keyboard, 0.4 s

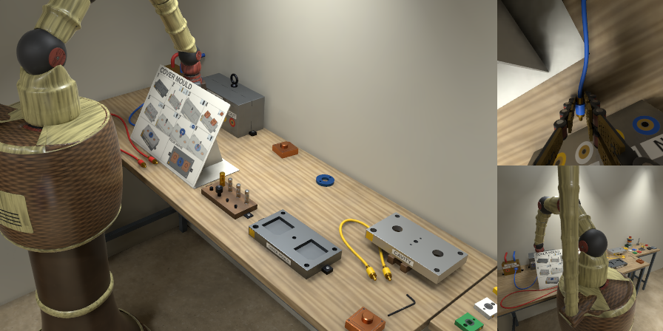R -178 1035 1997, 8 100 2, -20 0 98, 18. Base. Camera 1058, 1 53 85, 100 -2 0

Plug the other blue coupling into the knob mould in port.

> a10 r37 w28 k1 q13 j1 x18
